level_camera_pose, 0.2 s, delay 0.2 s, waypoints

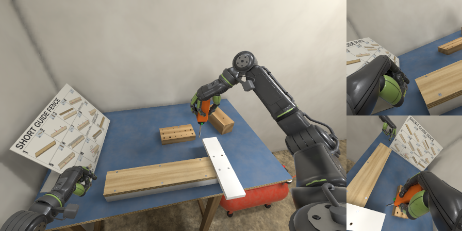R 123 390 495, -2 100 0, -100 -2 -1, 21, tips 8 28 123, 21 50 119, 3 78 126, -13 79 122, -30 67 109. L -287 541 311, 28 83 48, 16 46 -88, 0, tips 21 -44 80, 17 -48 124, 6 -44 75, -10 -40 66, -22 -38 59. Base. Camera 1449, 0 63 78, 100 0 0
R531598374498600500400498499021t500500500i500500500m500500500r500500500l500500500 L428635328528583548516546412000t500500500i500500500m500500500r500500500l500500500 B500500500

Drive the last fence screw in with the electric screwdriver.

R518597392498600500402498519007t504539481i498493496m502476493r501492498l503500500 Li499500500m500501500l501500501
